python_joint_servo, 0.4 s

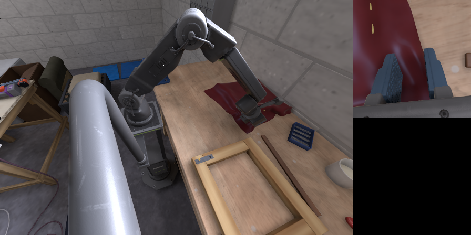R joints 25 38 94 69 15 97, 526 -212 44, 69 -5 -72, -7 -100 0, 30. Camera 45 -428 501, 21 60 -78, 95 -33 0
arm.servo_j([0.432, 0.672, 1.634, 1.198, 0.269, 1.687])
arm.gripper.move(0.030)

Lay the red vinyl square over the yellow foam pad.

arm.servo_j([0.426, 0.553, 1.658, 1.106, 0.328, 1.784])
